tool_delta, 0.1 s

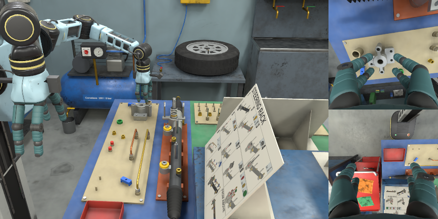R -253 346 549, 0 100 0, 6 0 100, 112, tips 19 -66 131, 19 66 131, -19 66 131, -19 -66 131. L -95 647 1329, 1 100 0, -20 0 -98, 43, tips 19 29 131, 19 -30 131, -19 -29 131, -19 29 131. Base. Camera 757, 0 47 88, 100 0 0

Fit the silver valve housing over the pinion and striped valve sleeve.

R500500500500500500500 L479489522500500486501t500500500i500500500m500500500r500500500
